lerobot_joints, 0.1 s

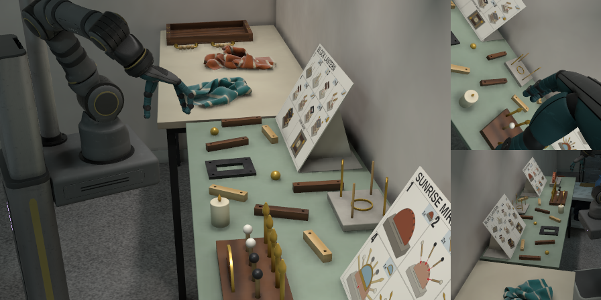R joints -3 -27 -79 98 8 75 -73, 126 -342 345, 0 0 -100, 99 -10 0, 73, tips 13 -4 104, 18 81 107, 3 83 105. Torso joints 556. Base. Camera -275 -1565 836, 36 83 -42, 91 -41 -3
{"j1.pos": -3.2, "j2.pos": -27.3, "j3.pos": -79.2, "j4.pos": 97.6, "j5.pos": 8.5, "j6.pos": 75.2, "j7.pos": -73.1, "grip.pos": 91, "thumb_x.pos": 12.8, "thumb_y.pos": -3.9, "thumb_z.pos": 104.4, "index_x.pos": 17.7, "index_y.pos": 81.0, "index_z.pos": 106.7, "middle_x.pos": 3.4, "middle_y.pos": 82.7, "middle_z.pos": 105.3, "t1.pos": 555.9, "forward.pos": 0.0, "left.pos": 0.0, "turn_left.pos": 0.0}

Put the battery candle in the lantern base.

{"j1.pos": 16.7, "j2.pos": -24.8, "j3.pos": -61.4, "j4.pos": 112.1, "j5.pos": 9.5, "j6.pos": 57.7, "j7.pos": -58.3, "grip.pos": 79, "thumb_x.pos": 12.8, "thumb_y.pos": 1.1, "thumb_z.pos": 104.4, "index_x.pos": 17.8, "index_y.pos": 76.6, "index_z.pos": 105.4, "middle_x.pos": 3.4, "middle_y.pos": 77.2, "middle_z.pos": 105.3, "t1.pos": 555.9, "forward.pos": 0.0, "left.pos": 0.0, "turn_left.pos": 0.0}
